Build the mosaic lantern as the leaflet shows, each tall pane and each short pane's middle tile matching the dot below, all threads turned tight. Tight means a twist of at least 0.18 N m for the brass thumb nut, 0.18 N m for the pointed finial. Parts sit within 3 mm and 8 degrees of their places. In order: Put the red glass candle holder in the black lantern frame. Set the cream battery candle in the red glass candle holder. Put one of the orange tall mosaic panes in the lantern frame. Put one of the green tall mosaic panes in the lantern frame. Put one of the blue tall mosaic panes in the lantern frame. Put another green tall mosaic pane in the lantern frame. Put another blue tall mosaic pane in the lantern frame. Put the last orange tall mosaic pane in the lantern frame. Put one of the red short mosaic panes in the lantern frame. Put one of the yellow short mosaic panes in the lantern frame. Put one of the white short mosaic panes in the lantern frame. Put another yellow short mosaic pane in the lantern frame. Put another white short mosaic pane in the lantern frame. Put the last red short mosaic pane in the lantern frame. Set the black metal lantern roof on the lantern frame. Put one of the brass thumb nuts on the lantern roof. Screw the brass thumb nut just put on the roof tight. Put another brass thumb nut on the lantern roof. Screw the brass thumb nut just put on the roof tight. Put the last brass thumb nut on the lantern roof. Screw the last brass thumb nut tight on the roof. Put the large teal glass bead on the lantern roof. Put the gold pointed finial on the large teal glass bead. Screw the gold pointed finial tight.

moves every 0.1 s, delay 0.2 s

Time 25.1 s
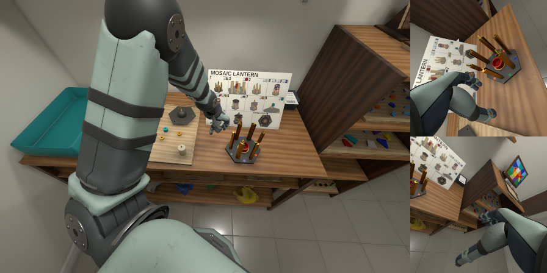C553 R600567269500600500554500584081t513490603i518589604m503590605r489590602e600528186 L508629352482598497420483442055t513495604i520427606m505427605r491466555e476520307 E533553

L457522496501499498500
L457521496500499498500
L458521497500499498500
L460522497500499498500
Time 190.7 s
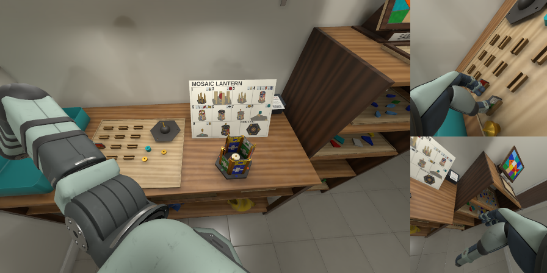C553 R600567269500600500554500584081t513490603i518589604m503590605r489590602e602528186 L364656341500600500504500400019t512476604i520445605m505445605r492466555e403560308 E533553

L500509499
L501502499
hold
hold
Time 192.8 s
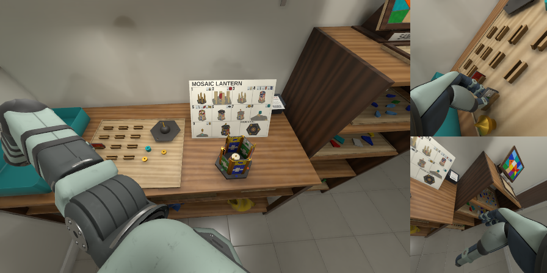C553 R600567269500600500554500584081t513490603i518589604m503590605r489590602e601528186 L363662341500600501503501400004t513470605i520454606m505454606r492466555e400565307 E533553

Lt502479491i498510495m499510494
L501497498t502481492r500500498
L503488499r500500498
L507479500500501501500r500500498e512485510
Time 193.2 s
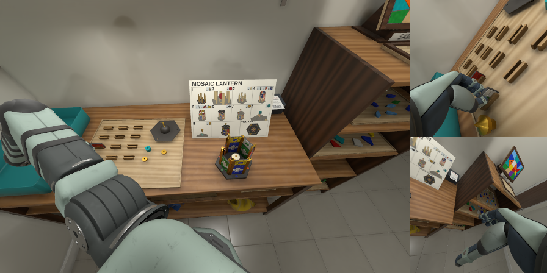C553 R600567269500600500554500584081t513490603i518589604m503590605r489590602e601528186 L363662341501600501503501400001t513468604i521455605m505454605r492466553e400564307 E533553

L524476503499505501500r500500498
L543476506498509500500
L554475509498510499500r500500498
L556476509498511500500
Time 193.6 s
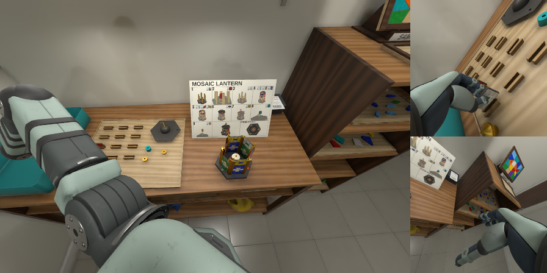C553 R600567269500600500554500584081t513490603i518589604m503590605r489590602e602528186 L374652343500600499496499400001t513468604i521455605m505455605r492466550e408554313 E533553

L557475509497511500500
L557475508497511500500m500509496r500499498
L557475508498511500500e540469503
L557475508498511500500e541470498
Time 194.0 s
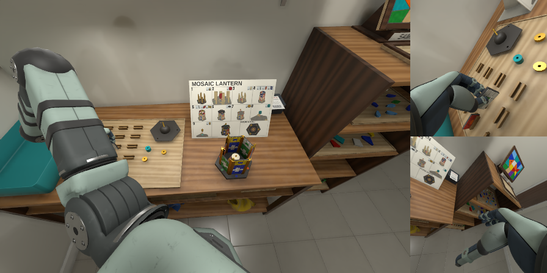C553 R600567269500600500554500584081t513490603i518589604m503590605r489590602e601528186 L399642347499600495479495402001t513468604i521455605m505455605r492466548e426540319 E533553

L557475508497511500500
L556475508497511500500m498509495r500499500
L557475509498512500500
L557476508498512501500
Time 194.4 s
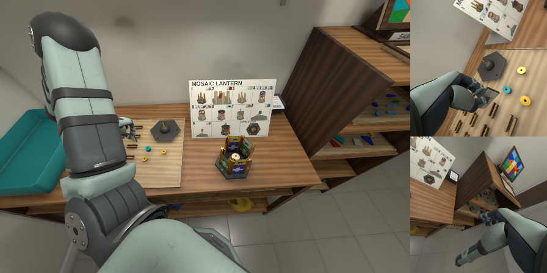C553 R600567269500600500554500584081t513490603i518589604m503590605r489590602e601527186 L424631351497600492463491408001t513468604i521455605m506454605r492465547e446528318 E533553

L558479506498511501500
L559482505498511501500
L560486502498511501500
L561490498498511501500
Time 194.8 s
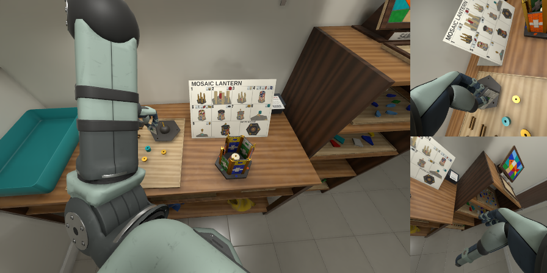C553 R600567269500600500554500584081t513490603i518589604m503590605r489590602e601527186 L450622354493599490447487416001t513468604i521455605m505455605r492464547e467521312 E533553

L561494493498511501500e544501481
L561497488498511501500e543503479
L558499481498510501500e535500475
L556500474498510501500e520492470
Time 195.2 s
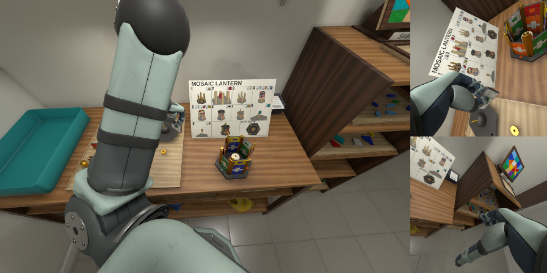C553 R600567269500600500554500584081t513490603i518589604m503590605r489590602e600528186 L478619352489599488434483427001t513468604i521455605m505455605r492464547e487521302 E533553

L552499469499509500500e505485468
L550498465499508500500e498484469
L549498463499508501500e496485473
L547500464499508501500e494488480
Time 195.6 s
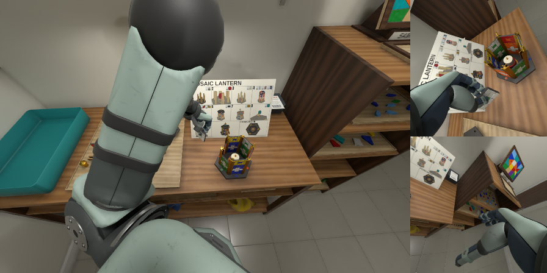C553 R600567269500600500554500584081t513490603i518589604m503590605r489590602e600528186 L502619339485598487425481437001t513468604i521455605m505455605r492464547e492515288 E533553

L539504470499506501500e495494491
L528508478499504500500e497499501
L515513489500503500500e497503512
L503516497e497506519
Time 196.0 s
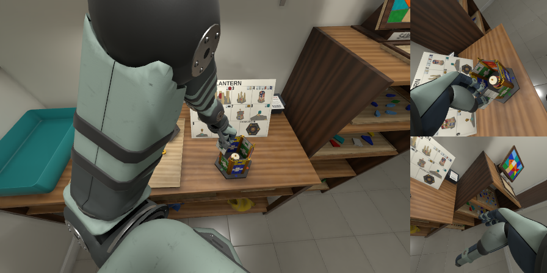C553 R600567269500600500554500584081t513490603i518589604m503590605r489590602e600528186 L519622326482598487420478444001t513468604i521455605m505455605r492464547e490512283 E533553

L499511499500500499500e498504514
hold
hold
hold
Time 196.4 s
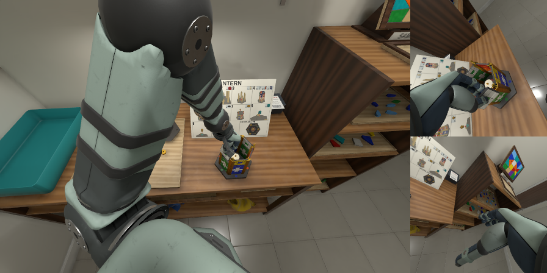C553 R600567269500600500554500584081t513490603i518589604m503590605r489590602e600528186 L521626325482598488419479445001t513468604i521455605m505455605r492464547e489514288 E533553

hold
hold
hold
hold
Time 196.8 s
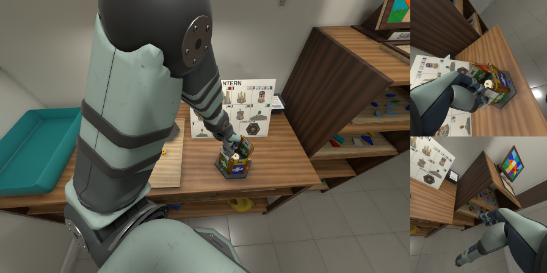C553 R600567269500600500554500584081t513490603i518589604m503590605r489590602e600528186 L520626325482598488419479445001t513468604i521455605m505455605r492464547e489514288 E533553

L498500500
L497500500
hold
hold
hold
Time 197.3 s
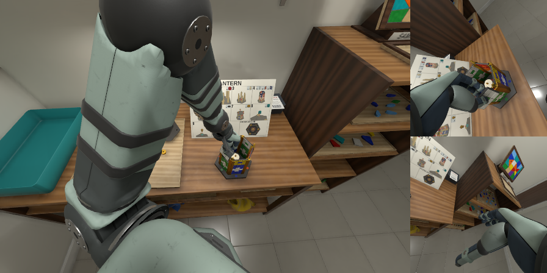C553 R600567269500600500554500584081t513490603i518589604m503590605r489590602e600528186 L520626325482598488419479445001t513468604i521455605m505455605r492464547e489514289 E533553

hold
Lt503481492i496510496
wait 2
L503502504501499501500
L507504507501498502500e506505505
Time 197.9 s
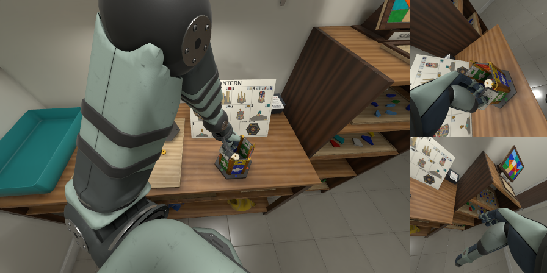C553 R600567269500600500554500584081t513490603i518589604m503590605r489590602e600528186 L520626325482598488419479445001t513468604i518454605m504455605r492464547e489514288 E533553

L506503506e501504509
L503502504e498503509
L502502502e499503506
L502502502e501503504
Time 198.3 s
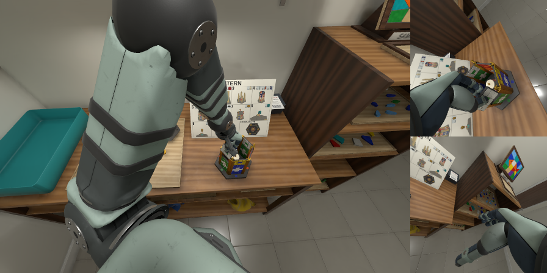C553 R600567269500600500554500584081t513490603i518589604m503590605r489590602e600528186 L523628328481597488421477443001t513468604i518454605m504455605r492464547e490516291 E533553

L502501501
L501501501501500500500
L499502500503500497500
L496502498504500493500t502481492i499510496
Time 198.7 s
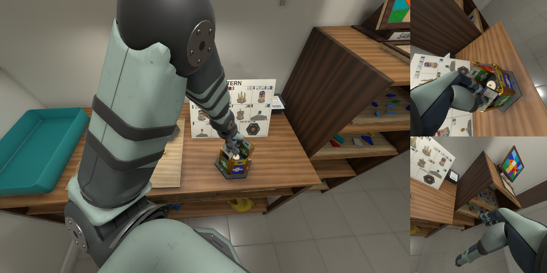C553 R600567269500600500554500584081t513490603i518589604m503590605r489590602e600528186 L524629328481597488421478443001t513468604i518454605m504455605r492464547e490516292 E533553

L493502497506500491500
L493503497507500489500
L494504497507500489500
L494504497506499491500
